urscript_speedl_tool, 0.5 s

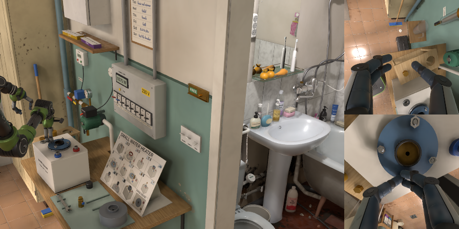R -660 970 1865, 0 100 0, 17 0 -99, 0, tips 0 -7 143, 12 6 144, -12 6 144. L -866 886 2089, 11 94 33, 91 -22 35, 42, tips 0 30 146, 12 -28 146, -12 -29 147. Base. Camera 1207, 0 40 92, 100 -1 0

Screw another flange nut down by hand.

speedl(in_tool([-0.003, 0.000, -0.001, 0.00, 0.01, -1.63]), a=5) # right
rq_move(228) # right
set_thumb([0.000, -0.005, 0.002]) # right
set_index([0.000, 0.003, 0.001]) # right
set_middle([0.000, 0.003, 0.001]) # right
speedl(in_tool([0.001, 0.000, 0.001, 0.00, 0.00, 0.00]), a=5) # left
rq_move(170) # left
set_thumb([0.000, 0.000, 0.000]) # left
set_index([0.000, 0.000, 0.000]) # left
set_middle([0.000, 0.000, 0.000]) # left
set_base([0.000, 0.000, 0.000])
